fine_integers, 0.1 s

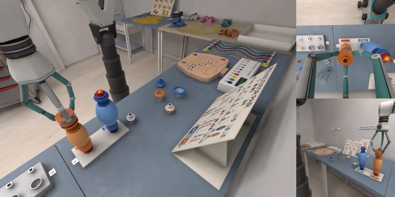R 442 -464 224, 0 0 -100, 52 85 0, 47, tips 0 -30 199, 26 15 199, -26 15 199. Base. Camera 844 -484 540, -54 52 -67, 73 68 -6
44224,-46428,22434,8561,30225,11,4732,0,-3013,19904,2582,1470,19942,-2620,1529,19899,0,0,0

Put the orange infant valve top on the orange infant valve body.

44214,-46462,22398,15559,27301,15,3266,0,-2413,19754,1732,1070,19742,-1871,1079,19699,-6,10,2
